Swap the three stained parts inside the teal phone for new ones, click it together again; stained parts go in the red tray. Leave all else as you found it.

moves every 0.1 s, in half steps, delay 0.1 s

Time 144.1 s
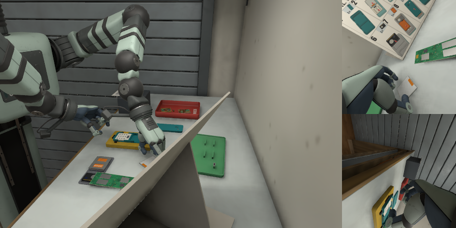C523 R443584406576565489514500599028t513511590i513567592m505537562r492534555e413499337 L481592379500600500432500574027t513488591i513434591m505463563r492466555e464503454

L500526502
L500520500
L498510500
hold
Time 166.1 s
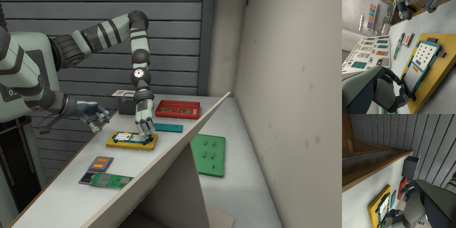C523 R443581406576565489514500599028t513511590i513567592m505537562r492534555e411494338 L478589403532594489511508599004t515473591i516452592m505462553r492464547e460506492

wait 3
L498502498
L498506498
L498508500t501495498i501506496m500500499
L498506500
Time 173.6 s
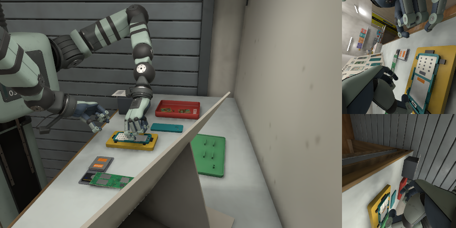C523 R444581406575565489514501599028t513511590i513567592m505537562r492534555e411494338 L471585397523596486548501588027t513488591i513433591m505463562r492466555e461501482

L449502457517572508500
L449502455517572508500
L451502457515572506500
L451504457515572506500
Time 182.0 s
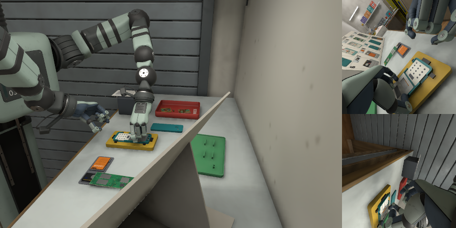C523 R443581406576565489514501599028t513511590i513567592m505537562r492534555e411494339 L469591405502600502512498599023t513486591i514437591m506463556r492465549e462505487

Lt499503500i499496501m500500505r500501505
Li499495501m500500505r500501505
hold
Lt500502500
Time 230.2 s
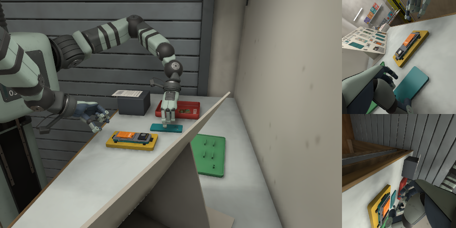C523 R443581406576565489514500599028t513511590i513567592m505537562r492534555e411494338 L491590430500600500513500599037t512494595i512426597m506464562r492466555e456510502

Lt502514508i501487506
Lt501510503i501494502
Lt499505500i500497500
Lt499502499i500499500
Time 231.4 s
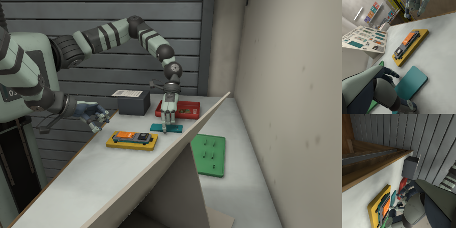C523 R443581406576565489514500599028t513511590i513567592m505537562r492534555e411494338 L491592430500600500511500599046t513500605i513420605m506464562r492466555e456511502

L498502498t500499500i500501500
Li500501500
hold
Lt500496500i500504500
Lt500492500i500507500
Lt500489500i500510500
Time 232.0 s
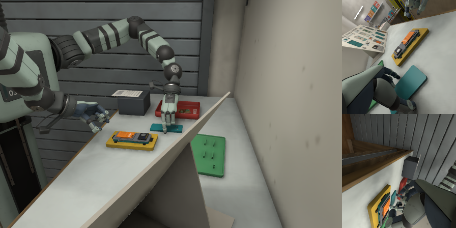C523 R443581406576565489514500599028t513511590i513567592m505537562r492534555e411494338 L491592430500600500511500599042t513498605i513425605m506464562r492466555e456511502

Lt500489500i500505500
Lt500491500i500505500
Lt500501500i500502500
Lt500498500i500507500m500500499r500500499
Lt501493500i501511499m500500497r500500497
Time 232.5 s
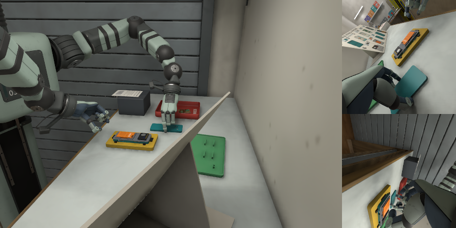C523 R443581407576565489514501599028t513511590i513567592m505537562r492534555e411494338 L491592430500600500511500599031t513491605i513431605m506464562r492466555e456511502

Lt500490500i501511499
Lt500488499i501512498m500500497
Lt500487499m500500497r500500498
Lr500500498
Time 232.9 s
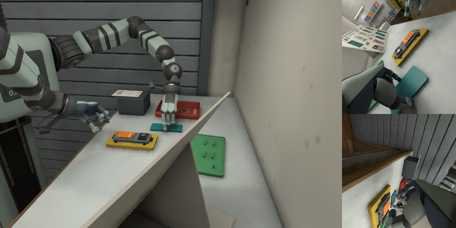C523 R443581406576565489514501599028t513511590i513567592m505537562r492534555e411494338 L491592430500600500511500599031t513492605i513434605m506463558r492466552e456511502

Lt501488499m500500497r500500498
hold
Lm500500497r500500498
L496494500
L496486500e498504504
L498482500t500489499i501510499m500499499r500499498
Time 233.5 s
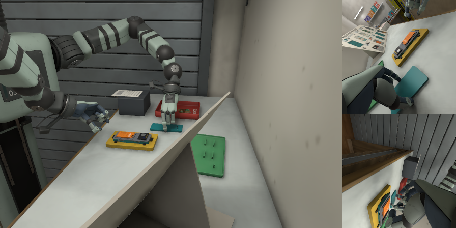C523 R443581406576565489514501599028t513511590i513567592m505537562r492534555e411494338 L491592430500600500511500599030t513491605i513435605m506463554r492466549e456511502

L498486498t500493499i501507499r500499499
L498488498t500494499i500506499r500499499
Lt500503500i499492501m500501506r500501506
hold
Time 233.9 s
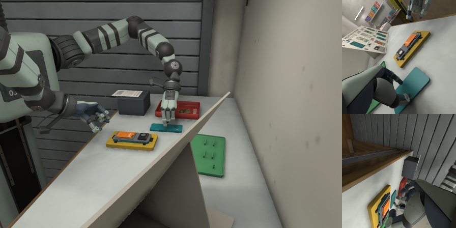C523 R444581407576565489514501599028t513511590i513567592m505537562r492534555e411494338 L491589430500600500511500599014t513481604i514445604m506463553r492465548e456511503

Lm500500506r500501505
Lm500500505r500500504
hold
Lt500502501i500498501
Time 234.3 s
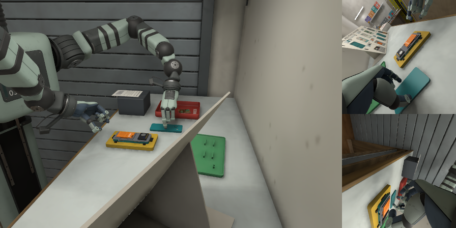C523 R443581406576565489514500599028t513511590i513567592m505537562r492534555e411494338 L491589430500600500511500599023t513485604i512436605m506463560r492466554e455511503

Lt500508501i500492501
Lt500516501i500483500
Lt500519500i500481499
Li500483498
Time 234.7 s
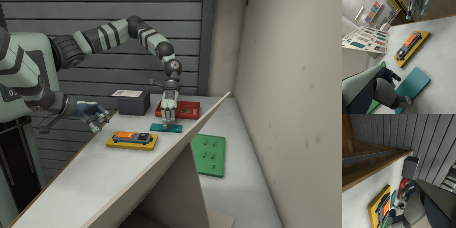C523 R443581406576565489514500599028t513511590i513567592m505537562r492534555e411494338 L491589430500600500511500599034t513492605i512428606m506464562r492466556e455511503

Lt500511498
Lt500506498
hold
hold
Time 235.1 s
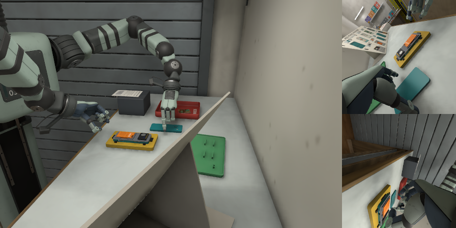C523 R443581406576565489514501599028t513511590i513567592m505537562r492534555e411494338 L491589430500600500511500599058t513508604i512413604m506464562r492466556e455511503

hold
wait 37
L496500500t500493502i500502501
L496502500500502500500t500490499i500506501
L496504498t500487494i500509497
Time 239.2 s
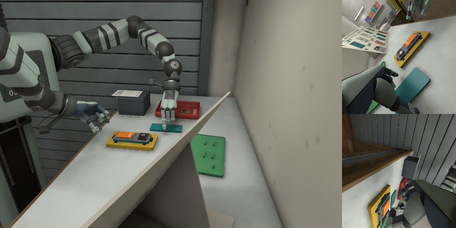C523 R443581406576565489514500599028t513511590i513567592m505537562r492534555e411494338 L491589430500600500511500599059t513509603i512413604m506464562r492466556e455511503

Li500510492
L496502498i500504494
L498502500t500498495i500503494
L498504500t500497498i500502500r500500499
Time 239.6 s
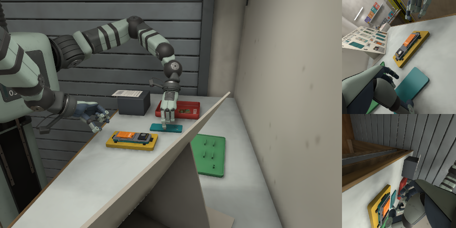C523 R444581406576565489514501599028t513511590i513567592m505537562r492534555e411494338 L491590430500600500512500599040t513496599i512425601m506464562r492466556e456511503

L498504500t500493498i501506500m500500498r500500498
L498504500t500499500i501500500m499500500r500500499
L498504498t500498500i500502499
L498506498t500496500i500504499m500500498r500500498
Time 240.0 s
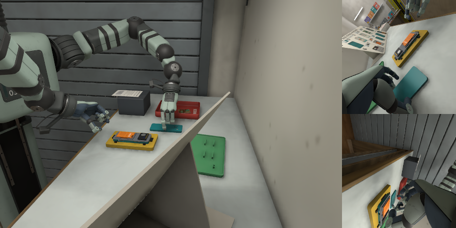C523 R443581406576565489514501599028t513511590i513567592m505537562r492534555e411494338 L491591430500600500512500599033t513491596i513428599m505464561r492466554e456512502

L498506498t500494499i500507499
L498508500
L496508500t500506499i500495498m500500502r500500502
L496508500r500500503
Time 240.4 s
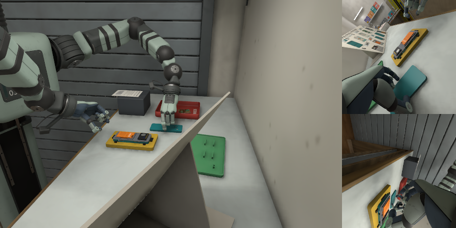C523 R443581406576565489514500599028t513511590i513567592m505537562r492534555e411494338 L491593430500600500512500599026t513487595i513433597m505464560r492466553e456512502

L496510500t500509501i499493499
L498510500t500507501
L498504498t500500498i500501498
L498504500t500495496i501505496
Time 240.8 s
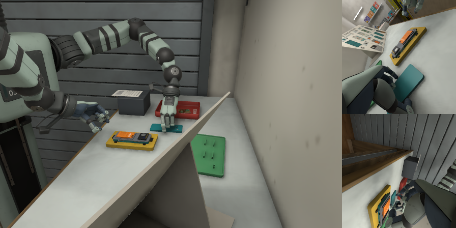C523 R443581406575565489514500599028t513511590i513567592m505537562r492534555e411494338 L491594430500600500512500599038t513495595i513426596m505464562r492466555e457513502

L498506500t500494496
L498506500t500494497i500505497
L496504498t500497499i500501499
L496504498t500499500i500502500
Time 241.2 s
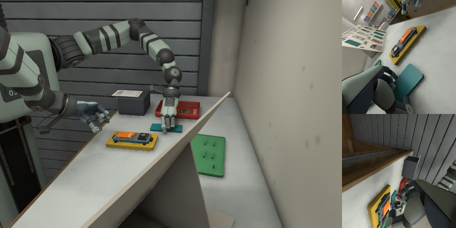C523 R444581407576565489514501599028t513511590i513567592m505537562r492534555e411494338 L491595430500600500512500599031t513490591i513431592m505464562r492466556e457513502

Lt500497500i500505500m500500498r500500498
Lt500494500i500507499m500500497
Li501507499r500500497
Lt500492499i501509498m500500497
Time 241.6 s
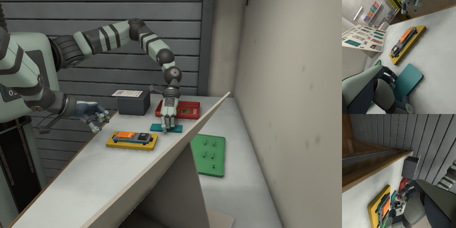C523 R443581407576565489514501599028t513511590i513567592m505537562r492534555e411494338 L491595430500600500512500599030t513490591i513431592m505464561r492466554e457513501

Lm500500497r500500498
Lr500500498
hold
Lm500500497r500500498
L498496500
L498490500r500500498
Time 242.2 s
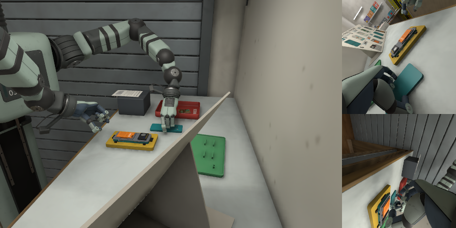C523 R443581407576565489514501599028t513511590i513567592m505537562r492534555e411494338 L491596430500600500512500599029t513489591i513432591m505464556r492466551e457513501

L496486498
L496486498m500499499r500499498
L498484500
L498484500
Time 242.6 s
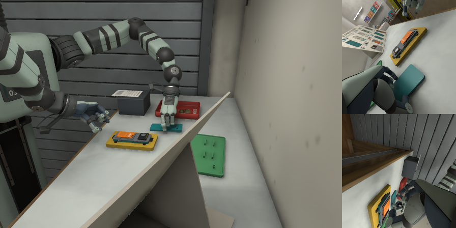C523 R444581406575565489514500599028t513511590i513567592m505537562r492534555e411494338 L491594430500600500512500599028t513489591i513432591m505463554r492466549e457513502

hold
L498494498m500500499r500499499
hold
hold
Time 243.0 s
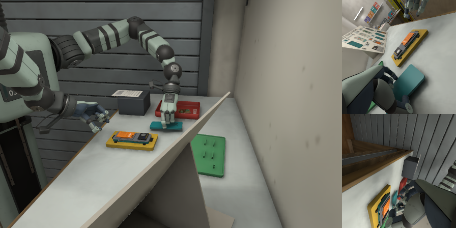C523 R443581406576565489514501599028t513511590i513567592m505537562r492534555e411494338 L491592430500600500512500599029t513488591i513432591m505463553r492465548e456512502

hold
L496486498
L491472493
L476462479
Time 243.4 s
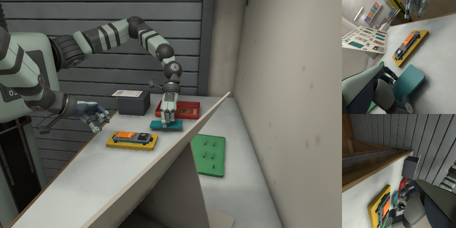C523 R444581406576565489514501599028t513511590i513567592m505537562r492534555e411494338 L491590430500600500512500599029t513488591i513432591m505463553r492464547e456511502

L456462465500502502500
L440474448500502504500
L429488437502504504500
L426496434502504504500e517492470
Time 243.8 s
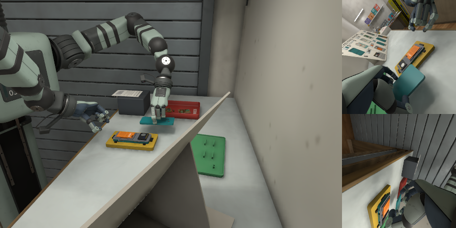C523 R443581407576565489514501599028t513511590i513567592m505537562r492534555e411494338 L481584421498600500513500599029t513488591i513432591m505463553r492464547e455508502

L429498437500502504500
L436502445498502504500
L447502456
L464506470500502502500
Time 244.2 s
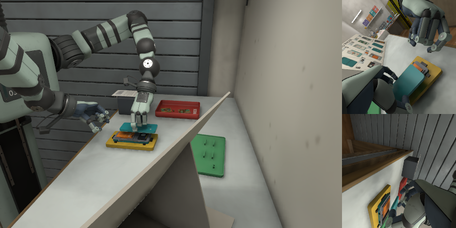C523 R443581406575565489514501599028t513511590i513567592m505537562r492534555e411494338 L468584409496600501515500599029t513488591i513432591m505463553r492464547e459506495

L480508484
L491506493
hold
hold
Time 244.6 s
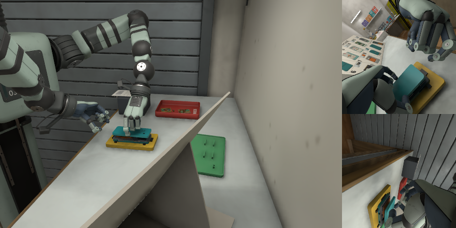C523 R444581406576565489514501599028t513511590i513567592m505537562r492534555e411494339 L464585406495600501515500599029t513488591i513432591m505463553r492464547e460506491

hold
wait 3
L498506500
L498514500500500498500
L498516500
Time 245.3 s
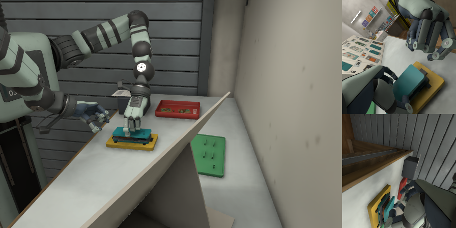C523 R443581406576565489514500599028t513511590i513567592m505537562r492534555e411494338 L464586406495600501515500599029t513488591i513432591m505463553r492464547e460506491

L496510500t500495498i501505499
L496504500t500498500i500502500
Lt500501500i500499500
L498500498
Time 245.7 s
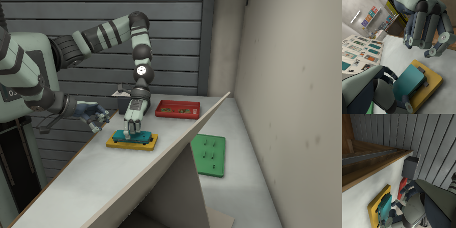C523 R444581406576565489514501599028t513511590i513567592m505537562r492534555e411494338 L464588406496600501515500599028t513488591i513432592m505463553r492464547e461507491

Lt499502500i500499500
Li500498500
Lt500503502i500497502
hold
Lt500502501i500499501
L496496500t500501500m500501505r500501504
L496494500
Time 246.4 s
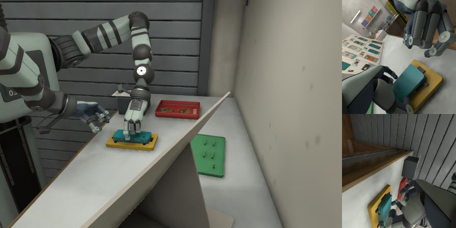C523 R444581406576565489514500599028t513511590i513567592m505537562r492534555e411494338 L464589406496600501515500599034t513492593i513428593m505463553r492464547e461507490

L498490498m500500505r500501504
L498490498m500500505r500501505
L498490498m500500505
L498492500r500501504
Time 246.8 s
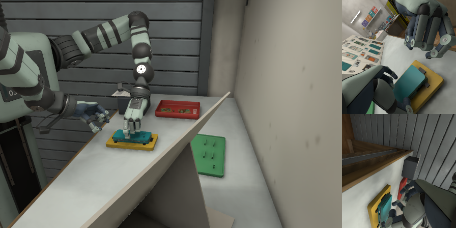C523 R443581406576565489514501599028t513511590i513567592m505537562r492534555e411494338 L464587406496600501515500599034t512492592i513429593m505463558r492465552e461507491

L498494500
hold
hold
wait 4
L498502498500498496500t500496498i500504498
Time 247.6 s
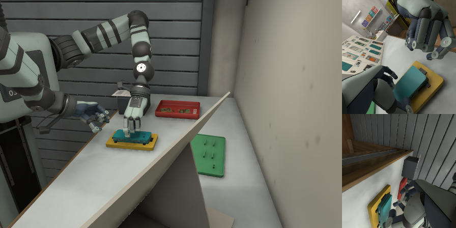C523 R443581406576565489514501599028t513511590i513567592m505537562r492534555e411494338 L464586406496600501515500599034t512492592i513429593m505464562r492466556e460506491

L500504498499496494500t501493498i501507499
L500504498499496494500t501490498i501510499
L498502498500498496500t500495499i500503499
L498502498t501490498i501510497m500500498r500500498
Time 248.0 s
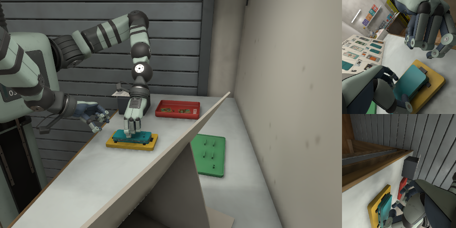C523 R443581406576565489514501599028t513511590i513567592m505537562r492534555e411494338 L465587406499600500513500599022t513485591i514437592m505464562r492466556e460506491

L498500498500500498500t500501500i500502500m500500501r500499500
Lt501500500i500503501m500500501
Lt501501501m500500501r500500501
L498498500t500498500
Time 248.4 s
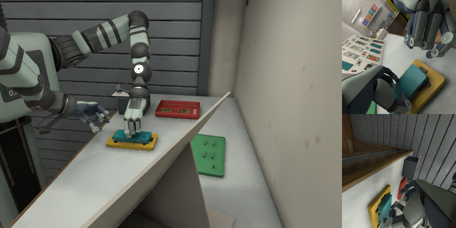C523 R444581406576565489514501599028t513511590i513567592m505537562r492534555e411494338 L465587406500600500513500599018t514482590i514441591m505464562r492466555e460506491

L498500500t500495499i501507498m500500499r500500499
L498504500t501487496i503514494m500500497r500500497
L498510498t500499500i500499500m500500501r499500500
L498512498m500500501r500500501
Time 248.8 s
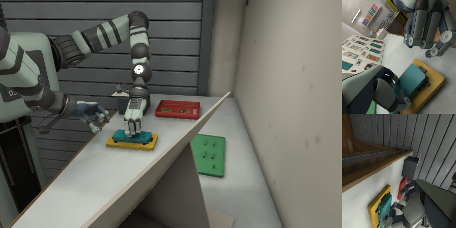C523 R443581406576565489514501599028t513511590i513567592m505537562r492534555e411494338 L465588406500600500513500599006t514475589i516449588m505464561r492466554e460506491

L498514498
L498518502t500506502i499494502
L498522502t500506503i499494503
Lt500507503
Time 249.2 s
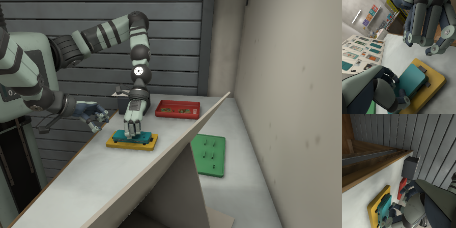C523 R443581407576564489514501599028t513511590i513567592m505537562r492534555e411494338 L465589405501600499513501599010t514476588i515445589m505464562r492466555e461507490

Lt500509504i498491504
L498510504t499512504i497487504
L497500506t499513505i497486504
L497492506502500504500t499513504i497487504
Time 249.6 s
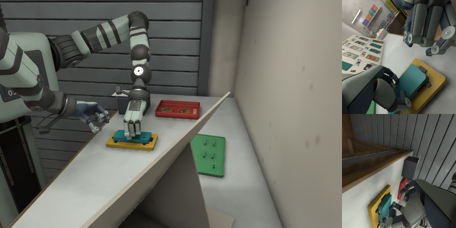C523 R443581406576565489514500599028t513511590i513567592m505537562r492534555e411495338 L465589405501600499513501599014t514479589i514442590m505464562r492466555e461507490

L496488504501502506500i498490502
L496488502501502506500t500499499i500503499
L494488501500502504500t501486496i503516495m500500498r500500498
Lt502476492i505525490m500500497
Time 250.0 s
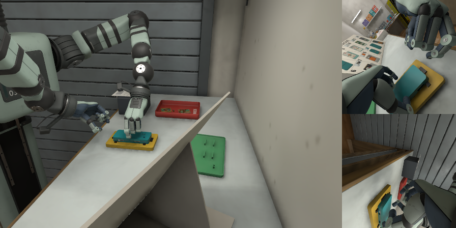C523 R444581406575565489514501599028t513511590i513567592m505537562r492534555e411494338 L464587406497600500514500599029t513489592i513433592m505464562r492466555e460506491

L496496498500502502500t500503500i500496500m500500501r500500501
Lt499507501i498491502m500500502r500500501
Lt500507503i498491505m500500502
Lt500502500i499498501
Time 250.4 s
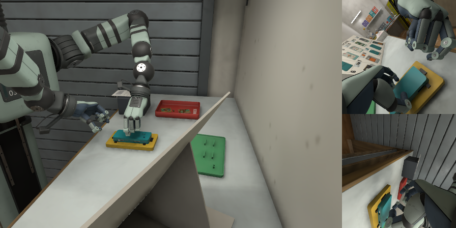C523 R443581406576565489514501599028t513511590i513567592m505537562r492534555e411494338 L464586406495600500515500599021t513484590i514437591m505464562r492466555e460506491

hold
hold
R498486498t500498500i500502499 L498484500t500502500i500499500
R498472498t500495503i500505503 L498464502t499505501i499495500e491488509
R496456500t499492508i499508507 L499438508500498496500t499508502i499492501e482482520
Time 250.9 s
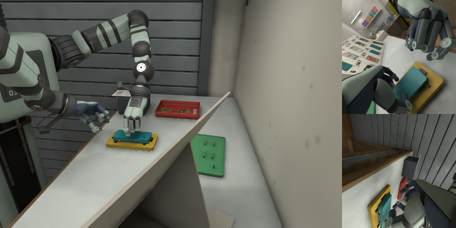C523 R444580406576565489514501599029t513511590i513568592m505537562r492534555e410493339 L464585406495600501515500599021t514484590i514437592m505464562r492466555e460505491

R494452501t500493507 L500422514t499510505i499490505
R494460501i500504504 L500418518499498494500t500510507i500490507
R498472500t500498502 L502426516t500507506
L501448512502498496500i500497503
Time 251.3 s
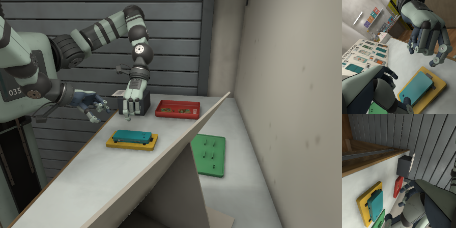C523 R443572407576564489514500599040t513504597i512576598m505537562r492534555e403482342 L465573408497600500514500599034t513492594i512428595m505464562r492466555e455500497

R500494498 L501468508
L498484502
hold
hold
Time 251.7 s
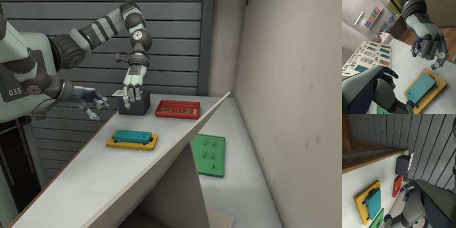C523 R444569406576565489514500599042t513502599i513576599m505537562r492534555e401480342 L465563411500600500513500599042t513498598i513423599m505464562r492466555e451498500

hold
hold
hold
hold
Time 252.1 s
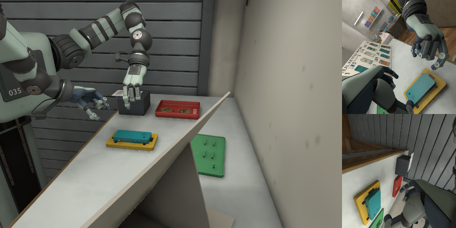C523 R443569406576565489514500599042t513502599i513576599m505537562r492534555e401480342 L465563411500600500513500599042t513498598i512423599m505464562r492466555e451498499

L498498500
hold
hold
hold
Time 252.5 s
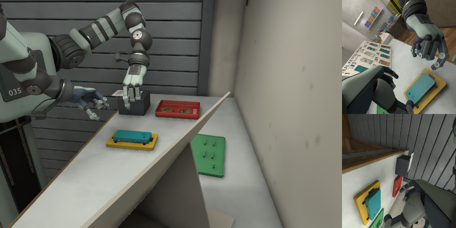C523 R443569406576565489514500599042t513502599i513576599m505537562r492534555e401480342 L465563411500600500513500599042t513498598i512423599m505464562r492466555e451498499

done
